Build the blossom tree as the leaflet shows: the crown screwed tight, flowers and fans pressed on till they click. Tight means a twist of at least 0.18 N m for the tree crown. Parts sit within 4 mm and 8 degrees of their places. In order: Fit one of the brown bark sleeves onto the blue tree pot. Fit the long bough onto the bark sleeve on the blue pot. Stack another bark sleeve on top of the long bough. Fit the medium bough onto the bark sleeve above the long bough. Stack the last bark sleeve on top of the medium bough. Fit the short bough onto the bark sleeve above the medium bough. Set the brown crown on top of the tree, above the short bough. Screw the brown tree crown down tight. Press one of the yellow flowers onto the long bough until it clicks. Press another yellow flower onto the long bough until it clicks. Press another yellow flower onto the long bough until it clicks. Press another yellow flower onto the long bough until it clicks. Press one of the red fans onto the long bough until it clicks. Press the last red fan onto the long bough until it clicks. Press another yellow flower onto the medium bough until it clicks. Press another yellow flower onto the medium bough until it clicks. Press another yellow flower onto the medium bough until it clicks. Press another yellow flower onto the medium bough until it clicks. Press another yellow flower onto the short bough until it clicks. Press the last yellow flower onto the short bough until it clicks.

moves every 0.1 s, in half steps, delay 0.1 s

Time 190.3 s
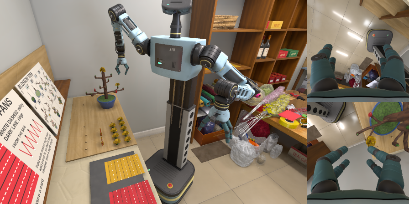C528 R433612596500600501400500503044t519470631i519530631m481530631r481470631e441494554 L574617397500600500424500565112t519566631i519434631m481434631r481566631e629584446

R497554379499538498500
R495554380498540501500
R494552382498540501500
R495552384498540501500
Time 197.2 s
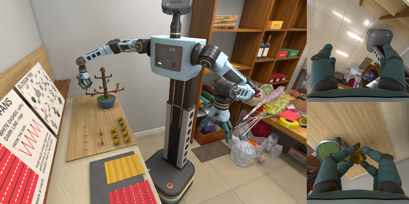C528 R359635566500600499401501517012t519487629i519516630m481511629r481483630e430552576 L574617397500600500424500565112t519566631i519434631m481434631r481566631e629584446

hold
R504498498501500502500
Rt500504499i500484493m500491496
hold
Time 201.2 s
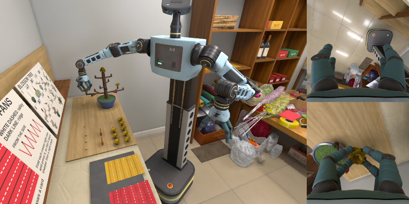C528 R359639562500600500401500515024t520480630i519520630m481519630r481478630e429557574 L574617397500600500424500565112t519566631i519434631m481434631r481566631e629584446

Rt499495500i500505500m500507500r500496500
Rm500501501r500500501
Rt500501501
hold
Rm500499500
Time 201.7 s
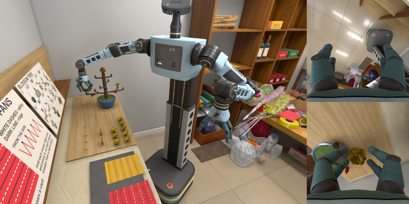C528 R358639562500600500401500515044t519470631i519530631m481530631r481470631e429557574 L574617397500600500424500565112t519566631i519434631m481434631r481566631e629584446

R503490501
R503474501
R503448497500498500500
R506422489500496500500
R515412465500492500500
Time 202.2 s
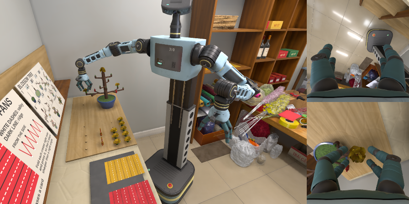C528 R358636562500600500401500515044t519470631i519530631m481530631r481470631e429554575 L574617397500600500424500565112t519566631i519434631m481434631r481566631e629584446

R532418429500488500500
R549438398499484498500
R563462381499480498500
R575486378499478498500
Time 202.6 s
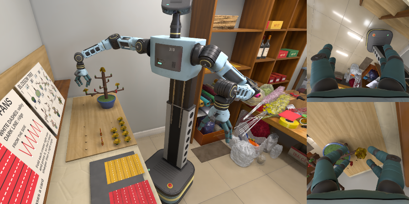C528 R362623553499600500400499509044t519470631i519530631m481530631r481470631e430541576 L574617397500600500424500565112t519566631i519434631m481434631r481566631e629584446

R583502381497476499500
R592516386497474499500
R598524394497472499500
R605532400497470499500
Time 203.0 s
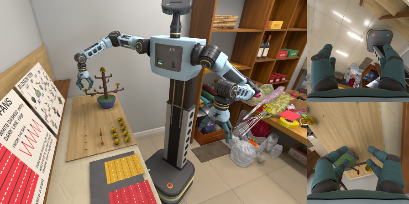C528 R374622533500600501400500496044t519470631i519530631m481530631r481470631e430537576 L574617397500600500424500565112t519566631i519434631m481434631r481566631e629584446

R608540407497470499500
R612546416497470499500
R616550425497470499500
R618554435497470499500
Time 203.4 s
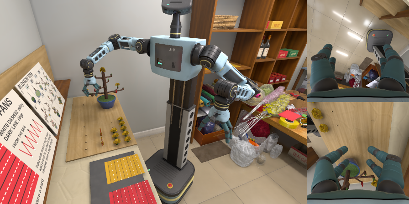C528 R391628517500600500402500479044t519470631i519530631m481530631r481470631e429544576 L574617397500600500424500565112t519566631i519434631m481434631r481566631e629584446

R620558441498470501500
R622564449500470500500
R621568458500472500500
R621574467499474498500e516578486
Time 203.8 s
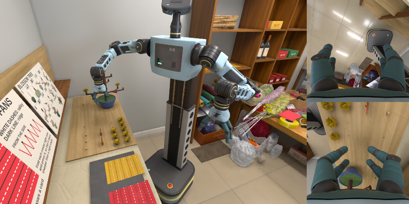C528 R411638506500600500407500462044t519470631i519530631m481530631r481470631e430557575 L574617397500600500424500565112t519566631i519434631m481434631r481566631e629584446

R620580474497476499500
R615588483497476499500
R607598490498478501500
R588600496500482500500
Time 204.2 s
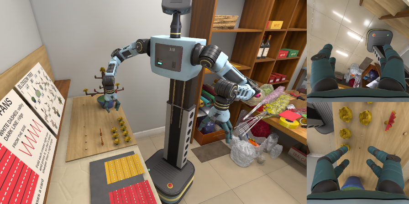C528 R430651501500600500414500449044t519470631i519530631m481530631r481470631e433570573 L574617397500600500424500565112t519566631i519434631m481434631r481566631e629584446

R563594499500486500500
R538574501
hold
R505518502
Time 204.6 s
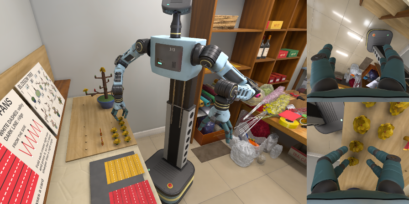C528 R442667500500600500419500442044t519470631i519530631m481530631r481470631e439582570 L574617397500600500424500565112t519566631i519434631m481434631r481566631e629584446

R501504502
hold
hold
hold
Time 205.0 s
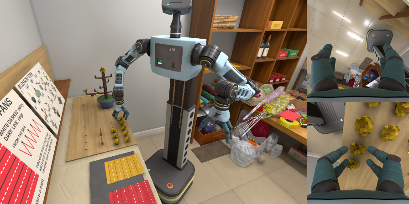C528 R443670500500600500419500441044t519470631i519530631m481530631r481470631e440583570 L574617397500600500424500565112t519566631i519434631m481434631r481566631e629584446

hold
hold
R498500501
hold
hold
R501500502
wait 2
R504514500t500506500i500496501m500495500r500505500
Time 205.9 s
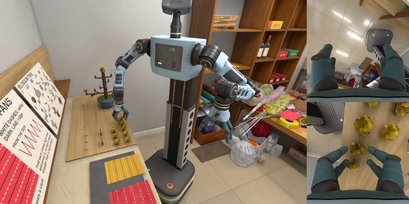C528 R443670500500600500419500441044t519470631i519530631m481530631r481470631e440583570 L574617397500600500424500565112t519566631i519434631m481434631r481566631e629584446

R506530499
R506544499t500506500i500496501m500495500r500505500
R504546500t500506500i500495500m500495500r500506500
R503536501498498501500t500506500i500494500m500495500r500506500
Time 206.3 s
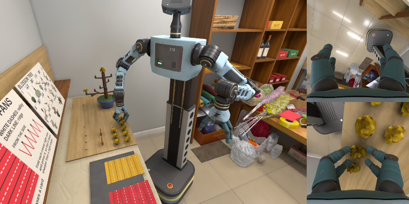C528 R443675500500600500419500441034t519476631i519526631m481525631r481474631e441585569 L574617397500600500424500565112t519566631i519434631m481434631r481566631e629584446

R501524502t500506500i500494500m500495500r500506500
R501512502t500506500i500494500m500495500r500506500
Rt500506500i500494500m500495500r500506500
R501502502t500500499i500494500m500499500r500501500
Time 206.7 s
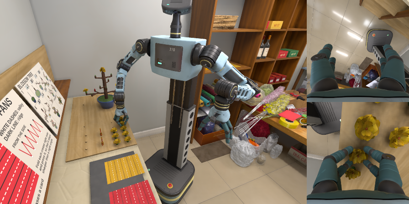C528 R444679500500600500419500441021t519483632i519520632m481521631r481481632e443588567 L574617397500600500424500565112t519566631i519434631m481434631r481566631e629584446

Rt500503498i500495498m500494498r500505498
Rt500508497i500489496m500487496r500512496
Rt500513496i500484493m500481493r500519493
Rt500512495i500483492m500481492r500519492
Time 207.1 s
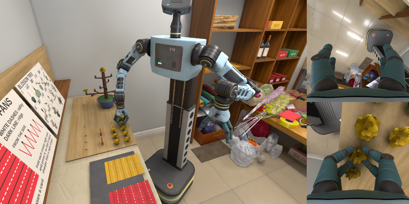C528 R444679500500600500419499441015t519486630i519517631m481519631r481482631e443588567 L574617397500600500424500565112t519566631i519434631m481434631r481566631e629584446

Rt499510496i500484493
hold
Rm500482493
R501492502
R501478502
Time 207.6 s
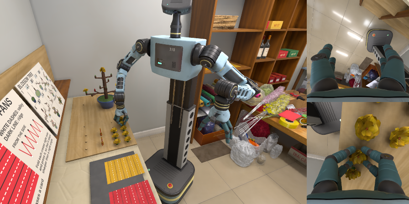C528 R444679500500600500419500441010t520488629i519515630m481519631r481482631e443588567 L574617397500600500424500565112t519566631i519434631m481434631r481566631e629584446

R497458514500498500500
R492440536500492500500
R487430565500482500500
R481426591499474498500
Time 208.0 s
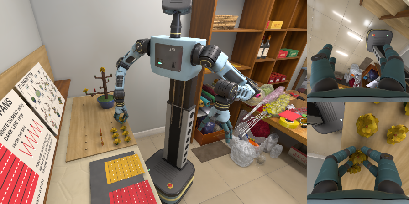C528 R443673502499600500420499440010t520488629i519515630m481519631r481482631e441584570 L574617397500600500424500565112t519566631i519434631m481434631r481566631e629584446

R479426605501466497500
R477428613501462497500
R479432612502460499500
R479436612502458499500
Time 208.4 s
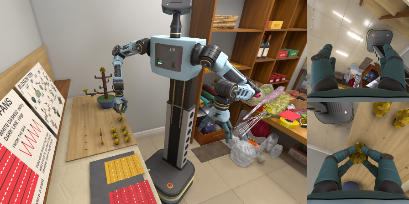C528 R440661518500600499432499427010t520488629i519515630m481519631r481482631e433560578 L574617397500600500424500565112t519566631i519434631m481434631r481566631e629584446

R480438609502456499500
R480440609502454499500
R479442612502454499500
R479444612502456499500
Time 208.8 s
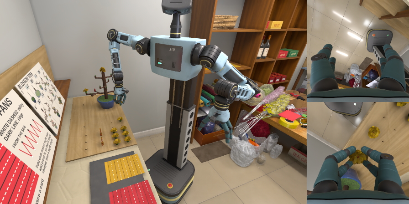C528 R437651535500600499452499412010t520488629i519515630m481519631r481482631e429530574 L574617397500600500424500565112t519566631i519434631m481434631r481566631e629584446

R479446612501456497500
R480448614501456497500
R480448618502456499500
R480450620502458499500
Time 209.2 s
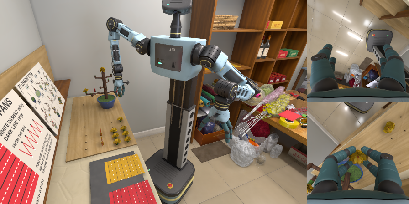C528 R433642554500600499476500403010t520488629i519515630m481519631r481482631e433512567 L574617397500600500424500565112t519566631i519434631m481434631r481566631e629584446

R480454624502460499500
R481460631502464499500
R486474622500470500500
R492498602500478500500
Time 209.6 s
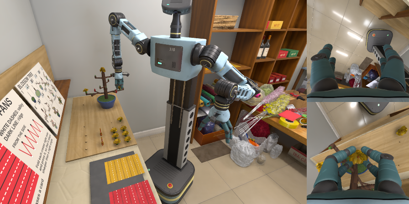C528 R430634574500600500499500400010t520488629i519515630m481519631r481482631e438504566 L574617397500600500424500565112t519566631i519434631m481434631r481566631e629584446

R499514568502484499500
R501516537
R502508514
hold
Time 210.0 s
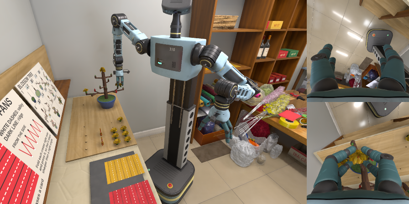C528 R429635588501600499510499401010t520488629i519515630m481519631r481482631e440506571 L574617397500600500424500565112t519566631i519434631m481434631r481566631e629584446

hold
hold
hold
R503498503
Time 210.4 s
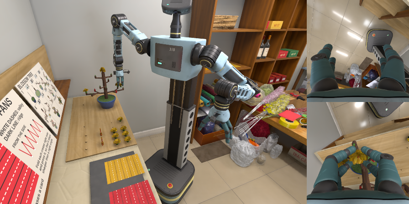C528 R429635588501600500510500401010t520488629i519515630m481519631r481482631e440506571 L574617397500600500424500565112t519566631i519434631m481434631r481566631e629584446

R507498506
R510498509
R512500508
R513500510
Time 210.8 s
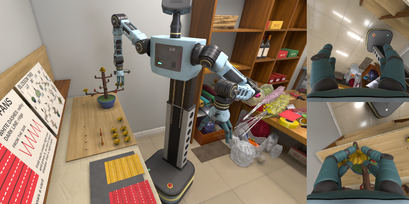C528 R430635589501600500511500401010t520488629i519515630m481519631r481482631e440506572 L574617397500600500424500565112t519566631i519434631m481434631r481566631e629584446

R512500508
R513500510
R512500508
R512502508
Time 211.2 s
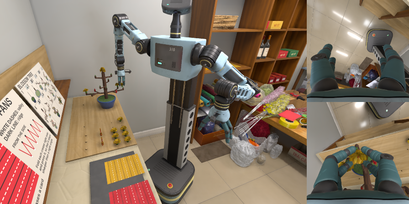C528 R432635591501600500511500401010t520488629i519515630m481519631r481482631e441506574 L574617397500600500424500565112t519566631i519434631m481434631r481566631e629584446

R510506507
R506508504
R503510503
R503512501
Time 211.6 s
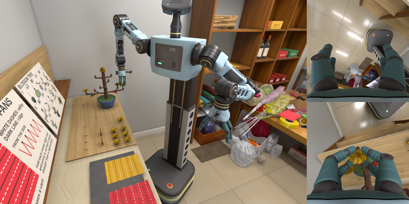C528 R433636592501600500510500401010t520488629i519515630m481519631r481482631e442507575 L574617397500600500424500565112t519566631i519434631m481434631r481566631e629584446

R502514499
R502514499
R500512500
hold
